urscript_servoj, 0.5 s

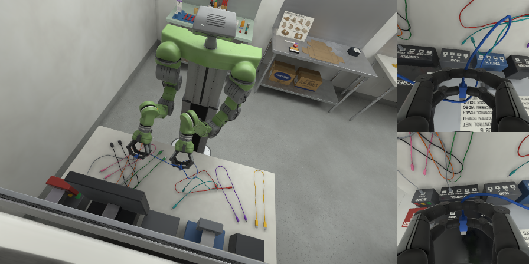R joints 0 -34 77 95 132 126 48, 511 -213 250, 60 -5 -80, 9 100 0, 0, tips 18 -5 129, 18 4 129, -18 13 130, -18 -13 130. L joints -36 -4 50 100 93 147 55, 510 16 263, 63 7 -77, -11 99 0, 0, tips 19 5 128, 18 -4 129, -18 -13 130, -18 13 130. Torso joints 746. Base. Camera 891 78 1124, -59 -3 -81, -23 96 14
servoj([0.0058, -0.5880, 1.3490, 1.6554, 2.3118, 2.2028, 0.8460]) # right
rq_move(255) # right
set_thumb([0.018, -0.005, 0.129]) # right
set_index([0.018, 0.004, 0.129]) # right
set_middle([-0.018, 0.013, 0.130]) # right
set_ring([-0.018, -0.013, 0.130]) # right
servoj([-0.6354, -0.0678, 0.8710, 1.7467, 1.6232, 2.5615, 0.9536]) # left
rq_move(255) # left
set_thumb([0.019, 0.005, 0.128]) # left
set_index([0.018, -0.004, 0.129]) # left
set_middle([-0.018, -0.013, 0.130]) # left
set_ring([-0.018, 0.013, 0.130]) # left
set_torso([0.746])
set_base([0.000, 0.000, 0.0000])

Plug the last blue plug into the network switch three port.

servoj([-0.0446, -0.6032, 1.3950, 1.7783, 2.2793, 2.1124, 0.9477]) # right
set_thumb([0.019, 0.014, 0.111]) # right
set_index([0.018, -0.027, 0.100]) # right
set_middle([-0.018, -0.020, 0.102]) # right
set_ring([-0.018, 0.020, 0.101]) # right
servoj([-0.7173, -0.0308, 0.9016, 1.7908, 1.5129, 2.4683, 0.9883]) # left
set_thumb([0.019, -0.014, 0.112]) # left
set_index([0.018, 0.027, 0.099]) # left
set_middle([-0.018, 0.020, 0.102]) # left
set_ring([-0.018, -0.019, 0.102]) # left
set_torso([0.745])
set_base([0.000, 0.000, 0.0002])
